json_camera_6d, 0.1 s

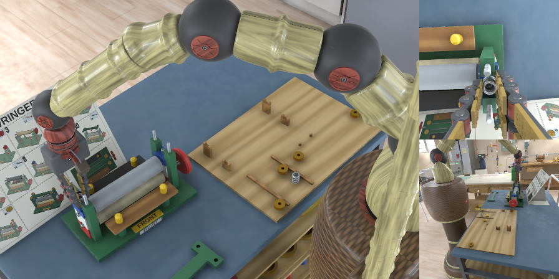R -312 131 1411, 4 70 72, -75 49 -44, 18. Base. Camera 2110, -4 -70 -71
{"arm": {"position": [-0.312, 0.131, 1.411], "rotation": [0.657, 0.522, -0.544, -0.753, 0.492, -0.437], "gripper": 0.018}, "base": [0.000, 0.000, 0.000]}

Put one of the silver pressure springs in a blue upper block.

{"arm": {"position": [-0.311, 0.133, 1.414], "rotation": [0.657, 0.523, -0.544, -0.753, 0.491, -0.437], "gripper": 0.014}, "base": [0.000, 0.000, 0.000]}
